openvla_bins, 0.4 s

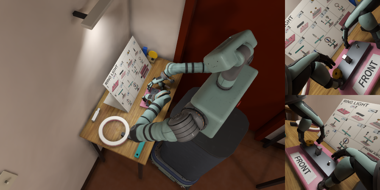R 90 -32 1555, -7 81 59, -100 -7 -2, 77, tips 13 -5 104, 20 83 105, 5 84 105. L 45 47 1490, -1 49 87, 85 46 -24, 43, tips 13 -12 105, 20 -67 105, 6 -67 105. Base. Camera 1364, 1 -49 -87

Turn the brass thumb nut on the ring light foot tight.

128 128 128 128 128 128 247 127 128 128 128 128 128 128 127 128 108 127 129 128 126 125 105 128 128 128 128 128 128 128 128 128 128 128 128
